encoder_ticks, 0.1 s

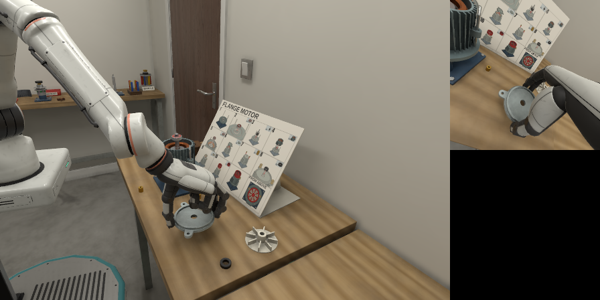R joints 44 27 105 44 40 -104, 570 -330 63, 0 0 -100, 99 12 0, 105, tips 21 6 177, 34 132 178, 9 132 178, -14 60 80, -31 59 73. Torso joints 504. Base. Camera 459 -889 512, 30 86 -41, 95 -32 3
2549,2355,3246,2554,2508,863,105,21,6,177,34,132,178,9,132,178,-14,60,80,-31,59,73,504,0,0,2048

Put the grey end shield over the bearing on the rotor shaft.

2516,2273,3309,2550,2402,1057,90,22,33,176,33,119,179,9,117,177,-14,61,79,-30,59,73,504,0,0,2048
